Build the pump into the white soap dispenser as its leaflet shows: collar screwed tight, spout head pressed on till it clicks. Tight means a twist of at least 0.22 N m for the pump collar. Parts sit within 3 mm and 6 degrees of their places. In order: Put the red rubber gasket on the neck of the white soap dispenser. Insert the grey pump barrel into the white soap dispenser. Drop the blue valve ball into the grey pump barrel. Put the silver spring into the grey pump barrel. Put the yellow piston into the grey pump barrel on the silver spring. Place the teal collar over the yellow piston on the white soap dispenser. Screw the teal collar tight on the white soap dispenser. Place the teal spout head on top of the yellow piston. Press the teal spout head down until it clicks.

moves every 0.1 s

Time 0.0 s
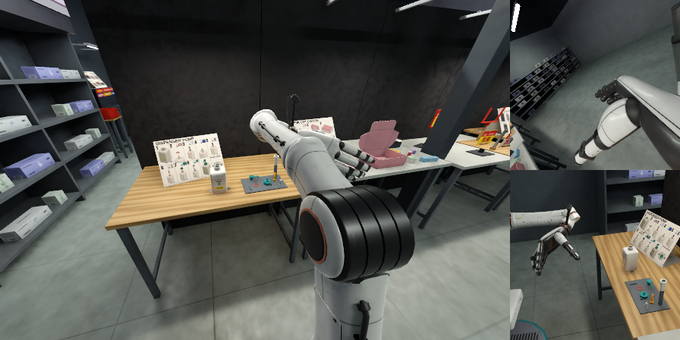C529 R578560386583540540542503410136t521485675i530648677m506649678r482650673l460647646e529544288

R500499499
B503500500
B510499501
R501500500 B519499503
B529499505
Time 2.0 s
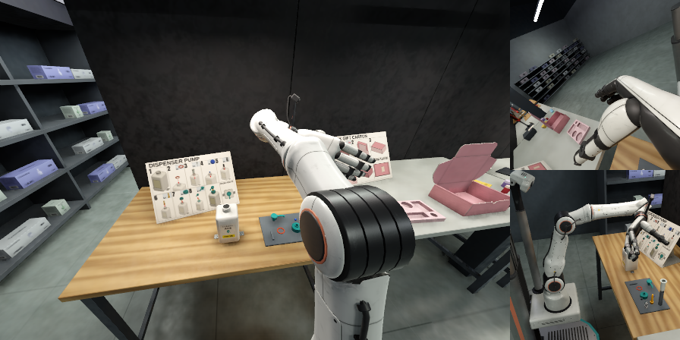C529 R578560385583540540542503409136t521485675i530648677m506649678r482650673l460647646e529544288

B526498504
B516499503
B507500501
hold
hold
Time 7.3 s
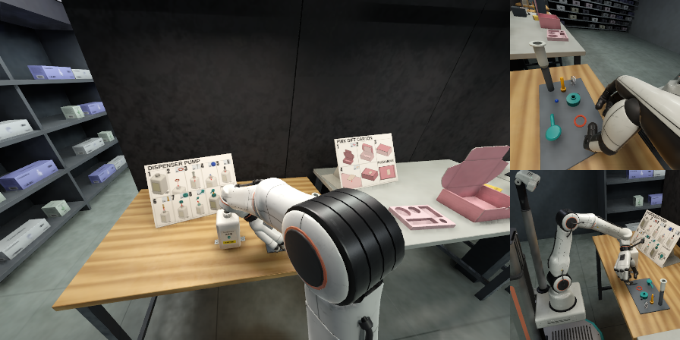C529 R528649372524591535583500444021t523537654i524597657m509561606r486557594l470555585e524544284

hold
hold
R506509508
R511518516
R512524516
R509522511
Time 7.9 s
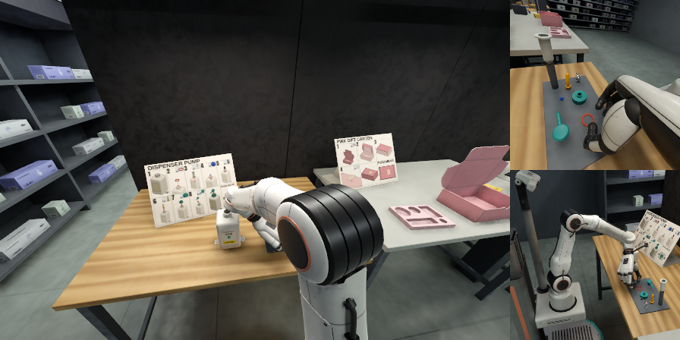C529 R531656377524591534583499444021t523537654i524597657m509561606r486557594l470555585e522546290

R506516507
R503508503
R501502501
R501502500
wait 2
Rt501504501i501496501
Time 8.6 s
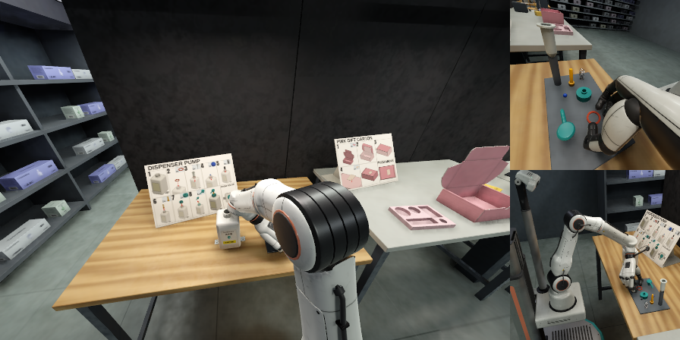C529 R533660380524591535583500444021t524537654i524596656m509561606r486557594l470555585e521547293

hold
Ri500496500
Rt500502500i500495500
Rt500502500
Rt499502500i500496500
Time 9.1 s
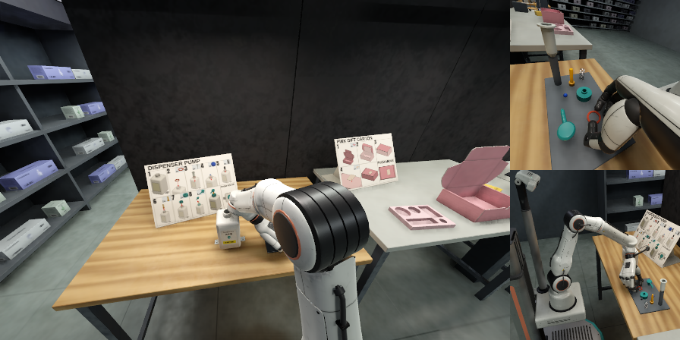C529 R533660380524591535583500444014t525541655i525590656m509561606r486557594l470555585e521547293

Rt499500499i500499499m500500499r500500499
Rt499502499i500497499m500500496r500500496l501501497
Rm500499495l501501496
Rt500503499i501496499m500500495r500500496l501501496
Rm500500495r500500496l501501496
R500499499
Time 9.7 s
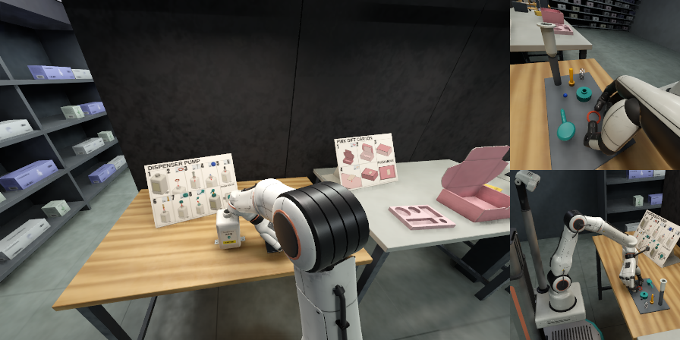C529 R533660380524591535583500444014t525541654i525590656m509561599r486557588l470557579e521547293

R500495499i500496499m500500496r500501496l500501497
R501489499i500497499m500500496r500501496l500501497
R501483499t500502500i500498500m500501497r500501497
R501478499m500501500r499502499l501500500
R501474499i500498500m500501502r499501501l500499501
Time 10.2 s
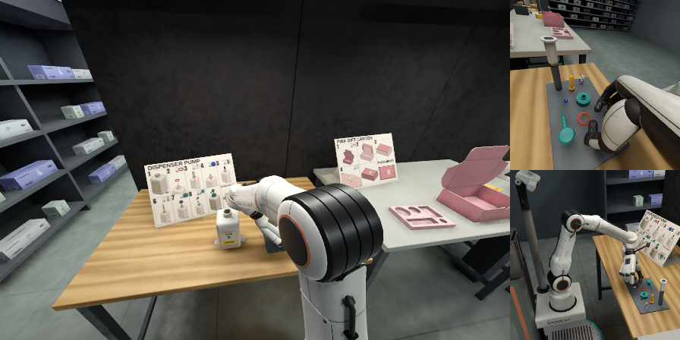C529 R533652379523591535583500444012t525542654i525588656m509562594r486559584l470558576e523546289

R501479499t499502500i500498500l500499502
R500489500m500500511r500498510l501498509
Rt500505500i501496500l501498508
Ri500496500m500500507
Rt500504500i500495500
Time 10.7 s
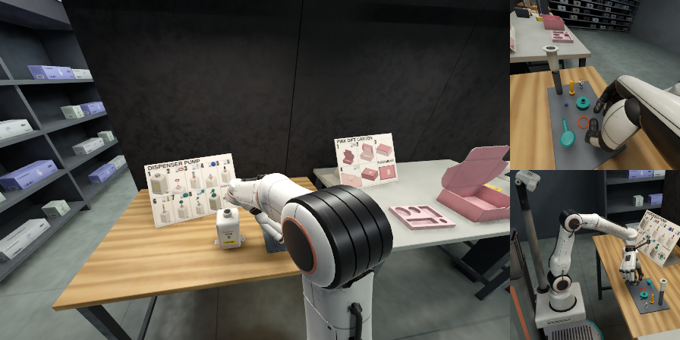C529 R533648380524591535583500444004t525547654i525584656m509562605r486557594l470555585e524545287

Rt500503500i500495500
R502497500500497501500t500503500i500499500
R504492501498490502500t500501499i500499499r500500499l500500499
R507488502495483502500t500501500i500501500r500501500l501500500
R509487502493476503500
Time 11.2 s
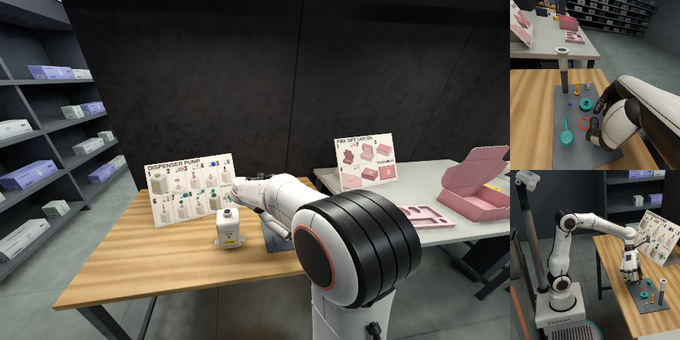C529 R534645380515593533592500460000t525550654i526582656m509562605r486557594l470555585e526543282

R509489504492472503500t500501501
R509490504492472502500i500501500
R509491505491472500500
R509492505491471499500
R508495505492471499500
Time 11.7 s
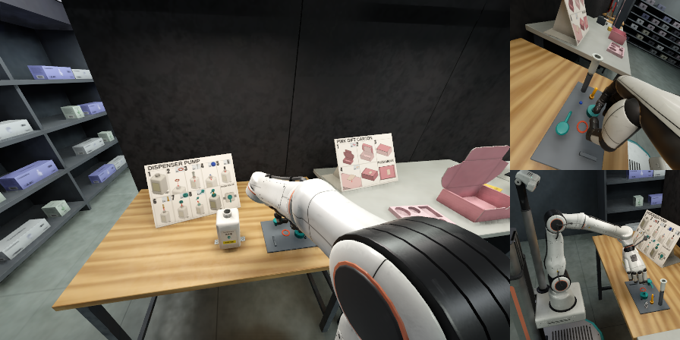C529 R537641383497598519599500514000t525551655i526583656m509562605r486557594l470555585e533541269

R507496505492471498500
R506498505492472496500
R506500506493472496500
R506504505494475496500
R505507504495479496500
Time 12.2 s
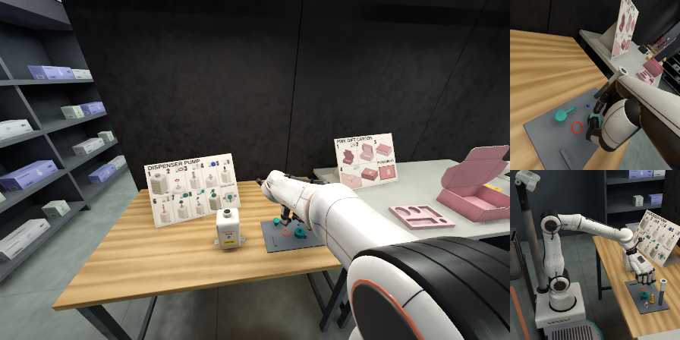C529 R541642385497600502580501560000t525551655i526583656m509562605r486557594l470555585e534541264

R503509502497485497500
R502511501499491498500
R501509500500496499500
R500505500
R500501500
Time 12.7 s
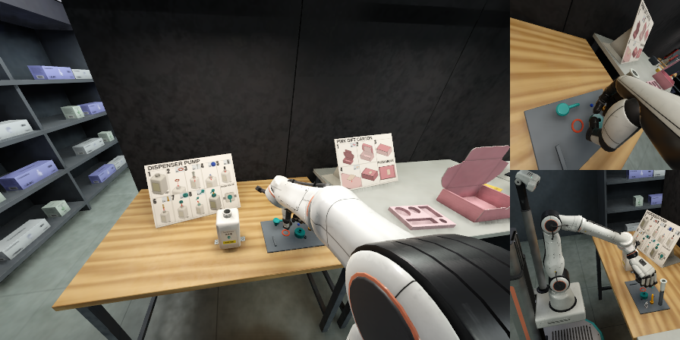C529 R541647385500600500572500570000t525551655i526583656m509562605r486557594l470555585e534541265

R500500500
hold
hold
R497509502500499500500
R495518505
R494523505
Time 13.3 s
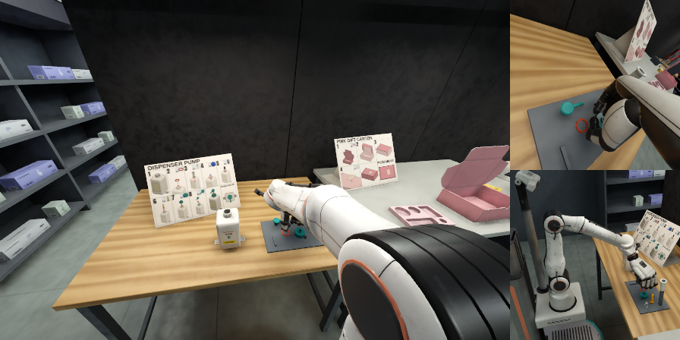C529 R540652387500600499571500570000t525551655i526583656m509562605r486557594l470555585e534541268

R495523504
R498520502
R500516500
R500509500
R500506500
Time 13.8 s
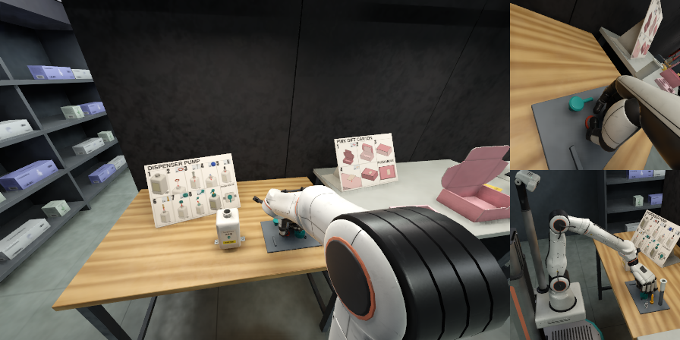C529 R539661388500600499571500570000t525551655i526583656m509562605r486557594l470555585e533541274

hold
hold
Rt500503500i500498501
Rt500505500i500496501
hold
Rt500504500i500496501
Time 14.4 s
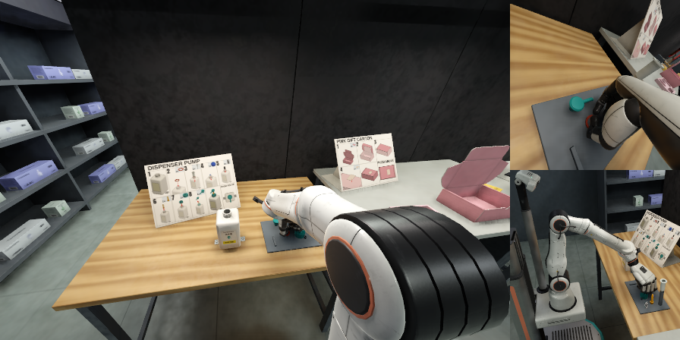C529 R539661388500600500571500570000t525555655i526579656m509562605r486557594l470555585e533541274

Rt499503500i500496500
Rt499504500i500496500
Rt500501499i500498499r500500499l500500499
Rt501503497i501497498m500500496r500500496l500500497
Rr500500496l501500496
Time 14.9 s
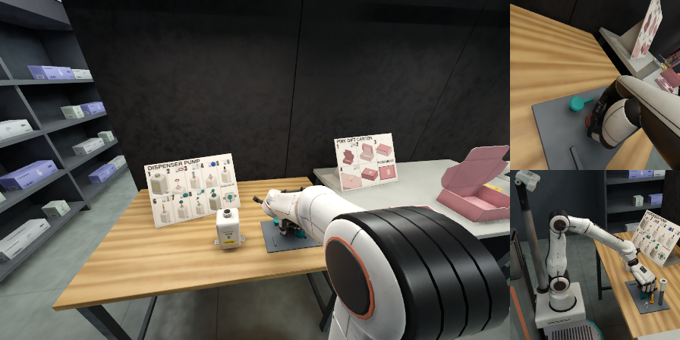C529 R539661388500600500571500570000t525557655i526577656m509562604r486557592l470555583e533541274

Rt500504498i500496499m500500495r500500496l501501496
Rm500500495r500500496l501501496
hold
R501497499m500500496r500501496l500501497
R501492499m500500496r500501496l500501497
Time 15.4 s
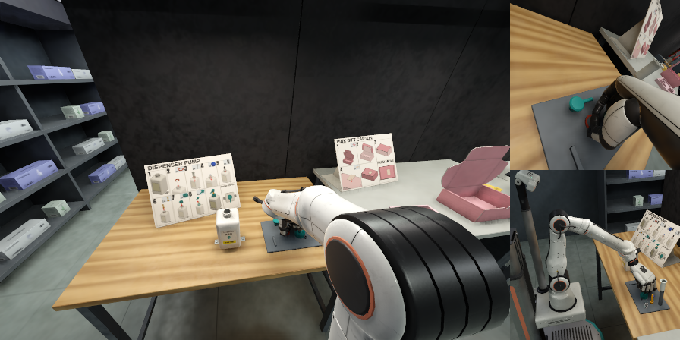C529 R539660388500600500571500570000t525556655i526576657m509562596r486557586l470557578e533541274

R500485499t500504498i500498498m500500496
R500480499t500503499i500498499m500501499r499502499l500501499
R500476499m500501501r499501501l500500501
R500475500m500500502
R500484500m500500502l501500502
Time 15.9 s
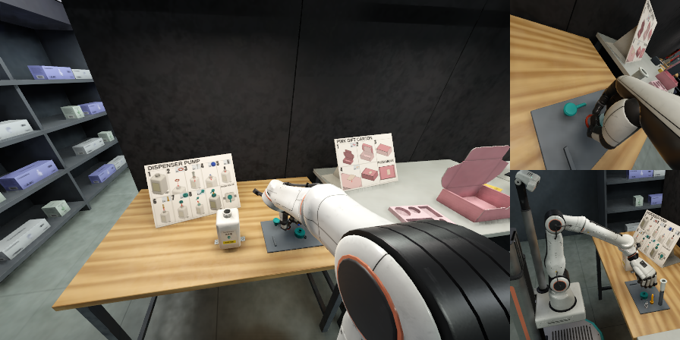C529 R539650388500600500571500570000t525557655i526577657m509563594r486559584l469557576e533541268

R501494500
R501500499
hold
R499498499m500500501r500500501
R491489498
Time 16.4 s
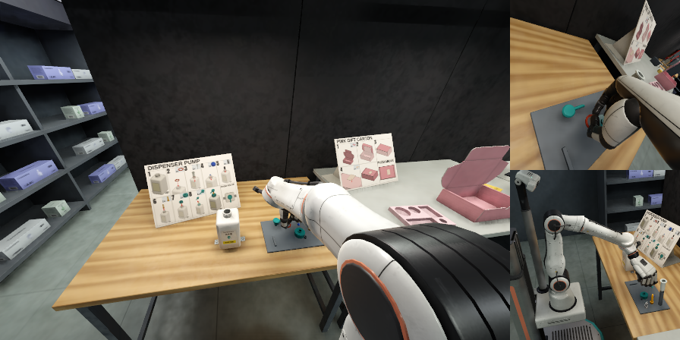C529 R539648387500600500571500570000t525557655i526577657m509562595r485559585l470558577e534541268

R481478497
R470470495
R463467493
R459466492
R458466492i501497498r500500499l500500499
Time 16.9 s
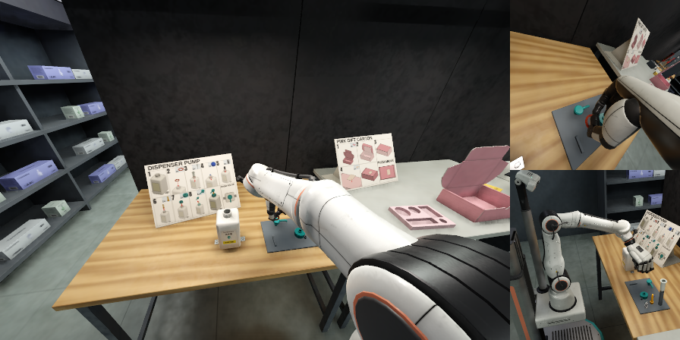C529 R523633385501600501571499570000t525557655i526577657m510562596r486559586l470558578e534540263

R458467493499500501500t500503498i501496498m500500499r500500498
R457468493t500504498m500500497r500501497l500500498
R457469492m500501497l501501498
R456470492r500501498l501501498
R455472492m500500498
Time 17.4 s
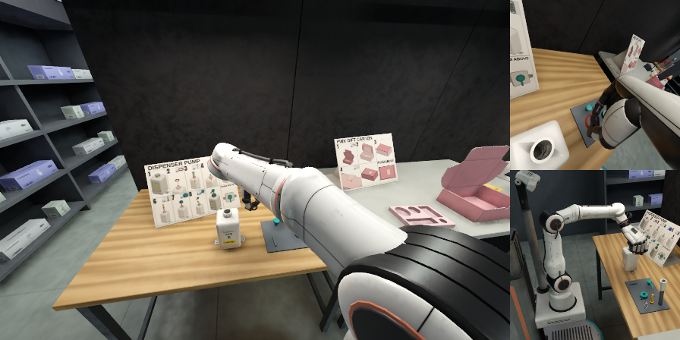C529 R499616381501600501572499570000t525557655i527576657m510563593r486560583l469559575e533541266

R456474493
R460480493
R465487494
R476497496
R488504498
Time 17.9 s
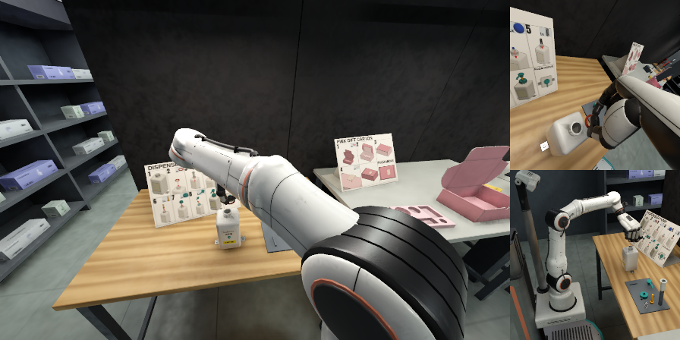C529 R480607378501600500572499570000t525557655i527576657m510563591r486560582l469559575e527541272

R496505499
R499502499t500503499i500497499m500500501
Rt500502499m499500503r500500501l500499501
Rm499500504r500499502l501499502
Rr500499503l501499502
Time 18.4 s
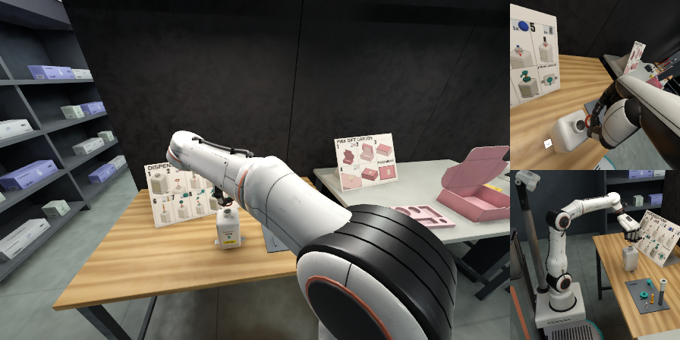C529 R478609377500600500571500570000t525557655i526576657m509562594r486559583l469558576e526541272

Rm500500502l501499502
hold
hold
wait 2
R499510502
R497521504
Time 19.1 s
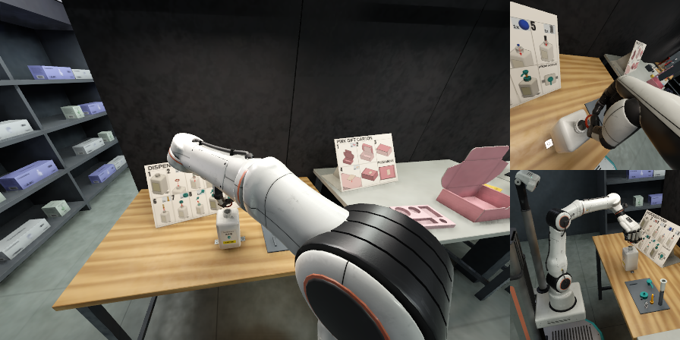C529 R477612378500600500571500570000t525557655i526576657m509562596r486559585l470557578e526542273

R497525503
R499520501
R500513500
R501507500t500503498
R501503499t500503499m500500501
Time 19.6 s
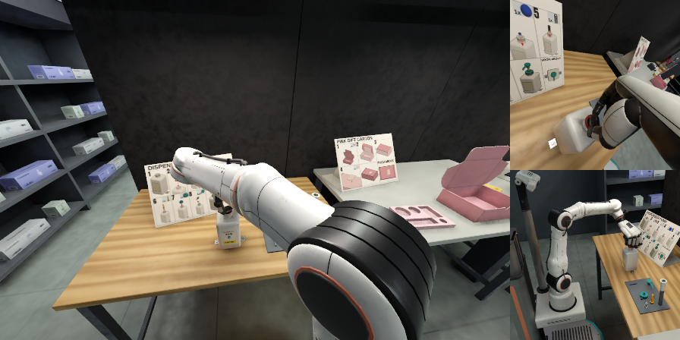C529 R477620379500600500571500570000t525557655i526576657m509562596r486559585l470557578e524542275

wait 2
Rt500501499i500499499
Rt500500499i500499500m500500499
Rt500499500i500501500
Rt500498500i500502500
Rt500497500i500503500
Rt500496500i499503500m500500501
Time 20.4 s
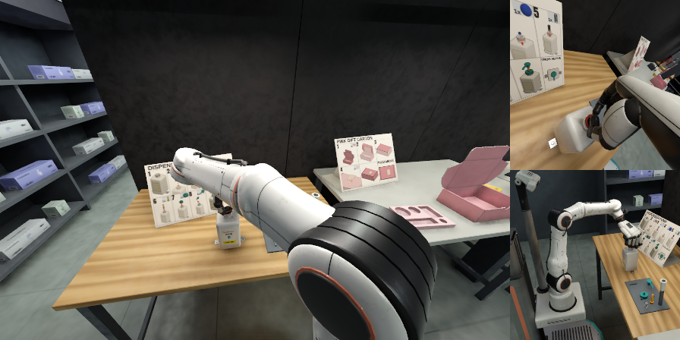C529 R477620379500600500571500570000t525556654i526578657m509562595r486559585l470557578e524542274

R501499500t500494501i499505500m500500503r500500503l500500502
Rt500497500m500498505r500498504
Rt500498500m500498505r500498505l500499502
Rm500499504r500499504l500500502
R501496499m500500503r500500503l500500502
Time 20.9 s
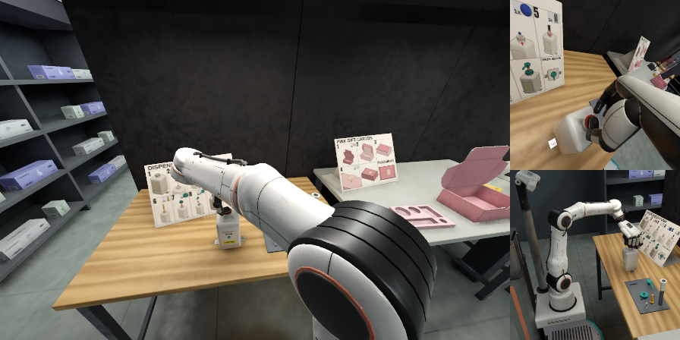C529 R477620379500600500571500570000t525550654i525583657m509560601r486557591l469556580e524542274

R501491499m500501503r500500503l501500502
R501485500l501500502
R501482500m499501502l500500502
R501484499m499501502l500499502
R501489499
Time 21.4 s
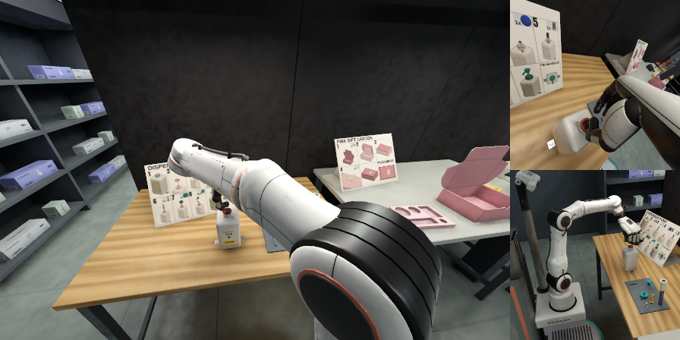C529 R477614379500600500571500570001t525550655i525584657m509561604r486557594l469556583e525542274

R501493500m500501501
R501496500
hold
R501499499
hold
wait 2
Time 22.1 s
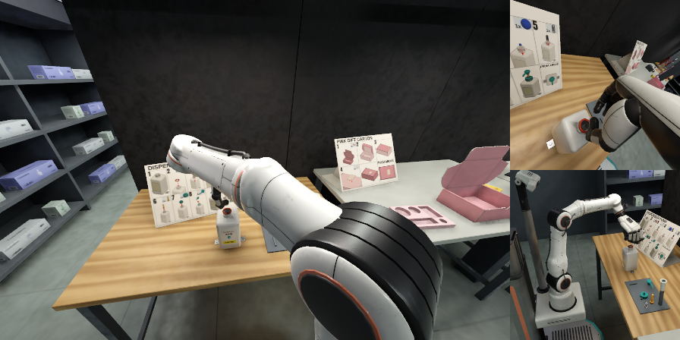C529 R477612379500600500571500570002t525550655i525584657m509561605r486557594l469555584e525542274

R515497500502504502500t500494500i499505500
R530494501505507505500t500488501i499511500
R543494501508510507500t499484502i498515500
R549497500509512507500
R551499500510513507500i499505499
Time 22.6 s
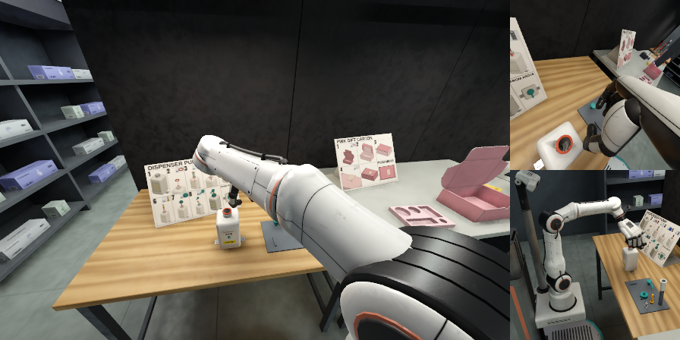C529 R495610380491599512582501558026t524533656i523600657m509562606r486557594l469555584e533541265

R552500501511514506500t500499498
R552501501511514505500t500500498
R551501502511514505500
R551502502511514504500
R551503502512514503500
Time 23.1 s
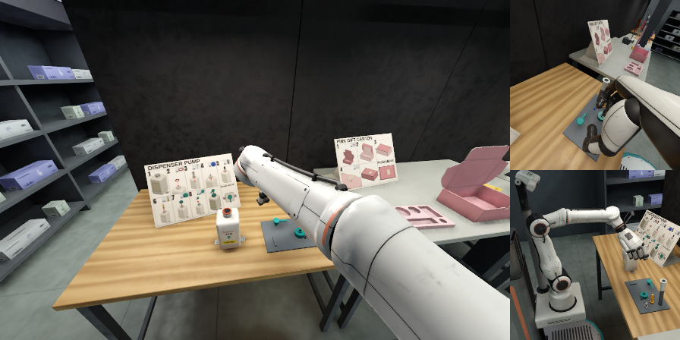C529 R522611383485592535593501535027t524533655i523600656m509562606r486557594l469555584e540542249

R551504502512514503500
R550505503512514502500
R551506504512515501500
R550507505513515501500
R549508507513514500500
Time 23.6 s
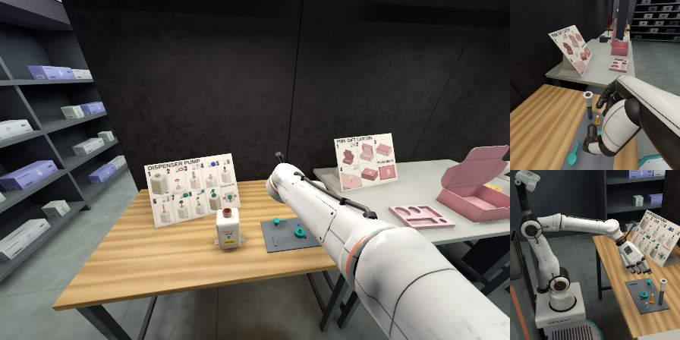C529 R549613386492581558599502511027t524533655i523600656m509562606r486557594l469555584e538543241

R547509508512514499500
R542511510511512499500
R533511510509510499500
R521511509505507499500
R510509508503504499500
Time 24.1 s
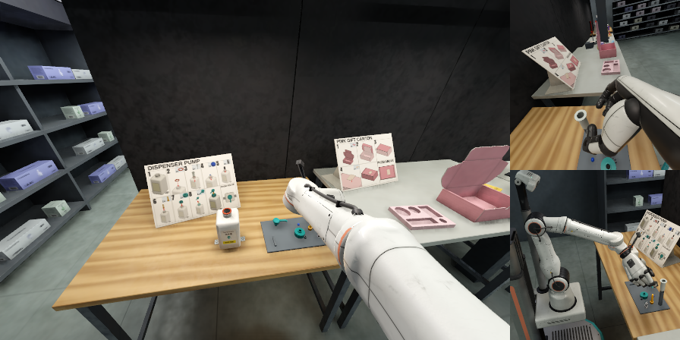C529 R567618392502572570600501495027t524533655i523600656m509562606r486557594l469555584e535542246

R504505505
R502501502
R501500500500501499500
hold
hold
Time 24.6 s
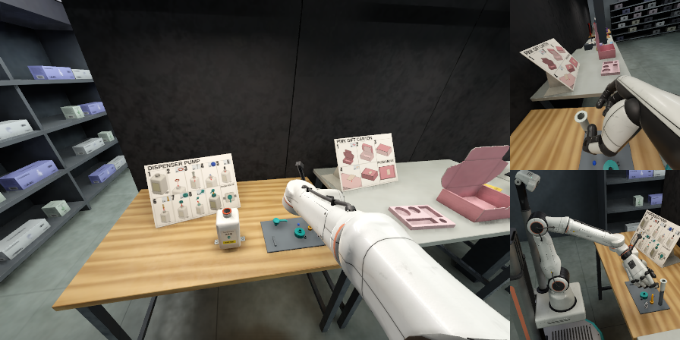C529 R568619393504571570600500494027t524533655i523600656m509562606r486557594l469555584e535542249

hold
R500502510
R501505520
R501509522
R501511519
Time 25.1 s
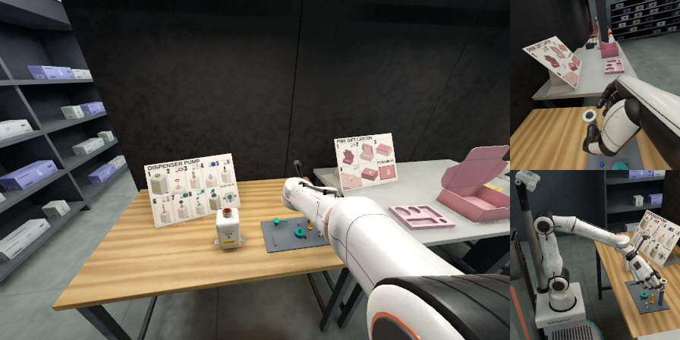C529 R568622400504571570600500494027t524533655i523600656m509562606r486557594l469555584e535541257

R501510513
R501507508
R500503503
hold
hold
hold
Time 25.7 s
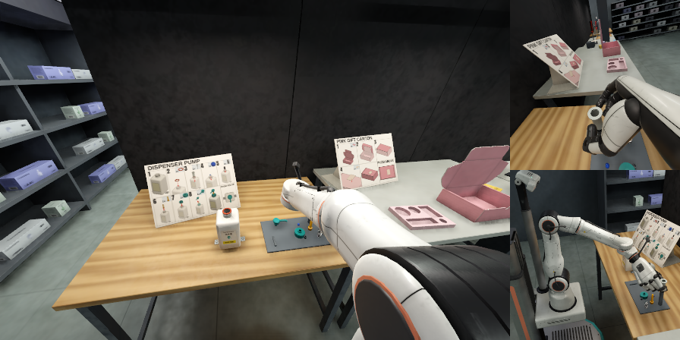C529 R568625404505571570600500494027t524533655i523600656m509562606r486557594l469555584e534540263

Rt501507500i501495500
Rt501513500i501489500
Rt500512500i501489500
Rt500508500i501488500
Rt499493500i500501500
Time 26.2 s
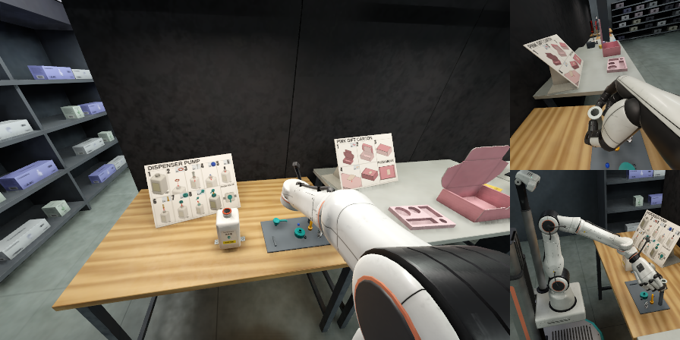C529 R568625404505571570600500494009t524545655i525587657m509562605r486557594l469555584e534540263

Rt500494499i500501499m500500498r500501498l501500499
Rt500498498i500499498m500499495r500500496l501501496
Rt501507498i501492498m500500495r500500496
Rt500505501i500499501m500500503r500500502l500500502
Rt500502501
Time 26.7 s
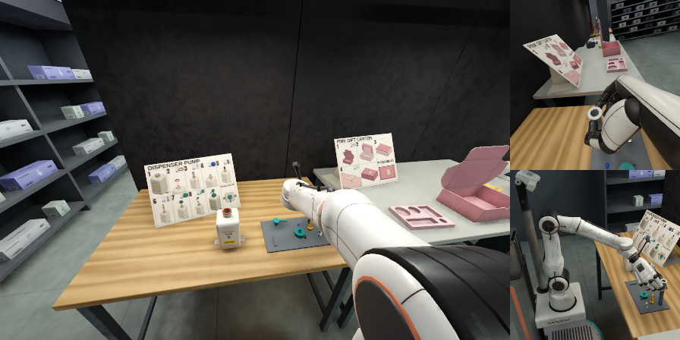C529 R568625404505571570600500494009t524543654i525587656m509561604r486557592l470556583e534540263

Rt500501500i500499500m500501503r500500502l500500502
Rt501504498i501496498m500501497r500501497l500500497
Rt501505498i501495498m500499495r500500496l501501496
Rm500500495r500500496l501501496
R501494500t500505499i500495498m500500495r499500496l501501496
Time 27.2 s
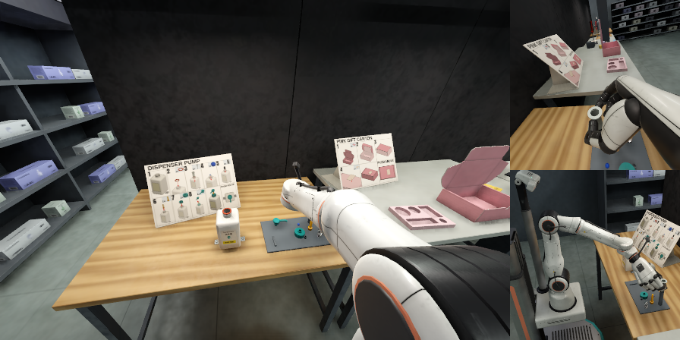C529 R568625404505571570600500494008t525545654i526586656m509561600r486557589l470557580e534540263

R501486500m500500496r499500496
R500474499m500500496r500501496l500501497
R500462499t501506498i501495498m500500496r500501496l500501497
R500453499m500500496r500501496l500501497
R501453499m500501496r500501496l500501497
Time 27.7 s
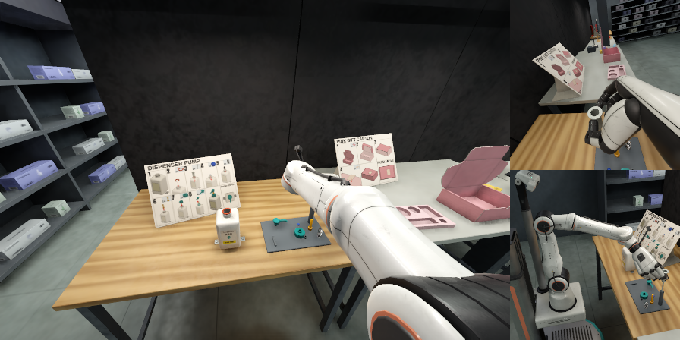C529 R568610404505571570600500494007t525545654i525586656m509562593r486558583l469558575e535541257

R500457499
R500465500m500502498r499502498l500501498
R500475500
R501489500
hold
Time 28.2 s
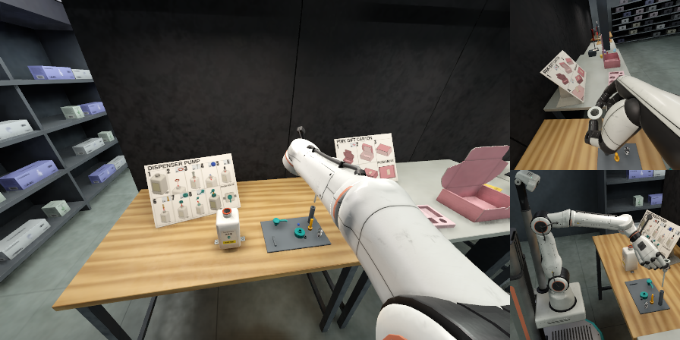C529 R568594404504571570600500494009t525545654i525586656m509564590r485560580l469560572e535541254

R500500500
hold
R493496498
R481491495500499500500
R468486491500498500500
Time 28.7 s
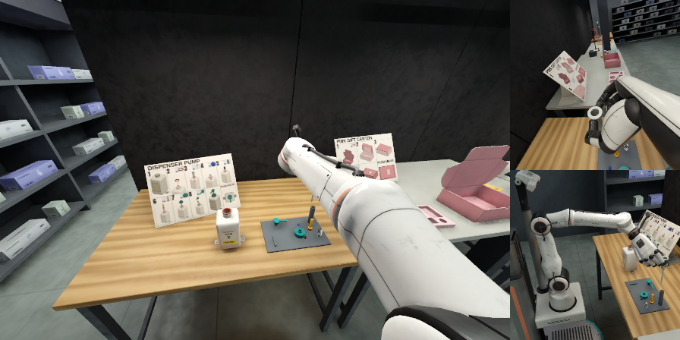C529 R563591402504571570600500495009t525545654i525586656m509564590r485560580l469560572e535541253

R458485488500498500500
R452485487500497501500
R450487487500497501500
R449487487500497501500
R449489487500496501500
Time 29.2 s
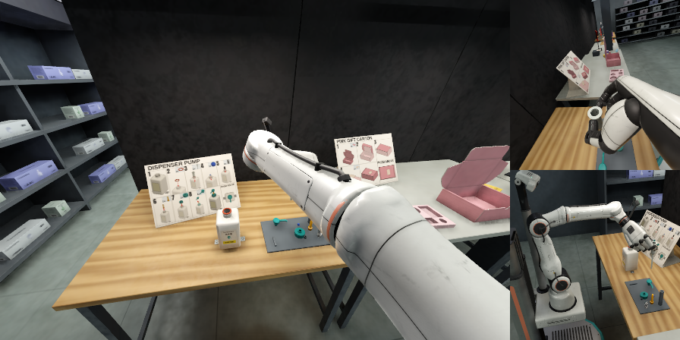C529 R536584395501570571600499499009t525545654i525586656m509564590r485560580l469560572e539542249

R448489487499496501500
R449490487499496501500
R448491487
R448491487500496501500
R448492487500496501500
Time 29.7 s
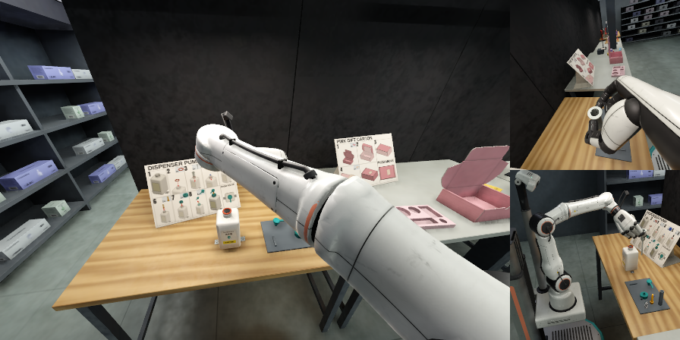C529 R511579388498570571600499503009t525545654i525586656m509564590r485560580l469560572e540541255

R449493487500496501500
R448494487499496501500
R448496487499496501500
R452499488500496501500
R458503489
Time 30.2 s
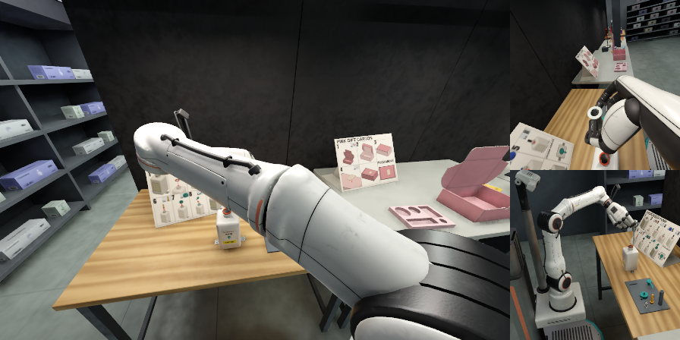C529 R481576381494571571600500509009t525545654i525586656m509564590r485560580l469560572e534540263

R469507492500497501500
R481509496
R492508498
hold
hold
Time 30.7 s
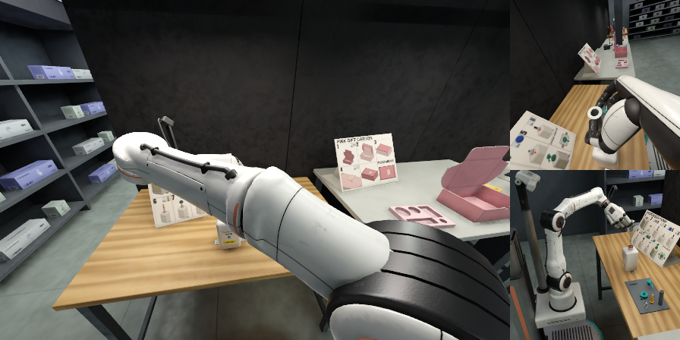C529 R473580379492570571599500511008t525545654i525586656m509564590r485560580l469560572e530541266

hold
R501511500
R501524500
R501531500
R501532499
